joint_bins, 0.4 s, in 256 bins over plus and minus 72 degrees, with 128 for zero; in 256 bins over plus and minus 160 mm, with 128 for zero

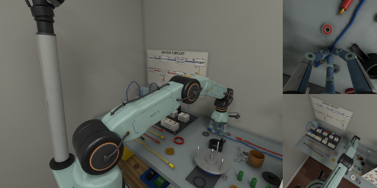R joints 8 64 42 0 65 169, 668 -98 16, 1 -2 -100, -100 -6 -1, 7, tips 0 -10 148, 11 7 148, -10 6 148. Torso joints 274. Base. Camera -155 -348 590, 62 69 -38, 73 -68 -5

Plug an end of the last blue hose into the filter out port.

128 125 129 128 129 128 43 128 136 122 119 123 119 137 123 119 128 128 128 128
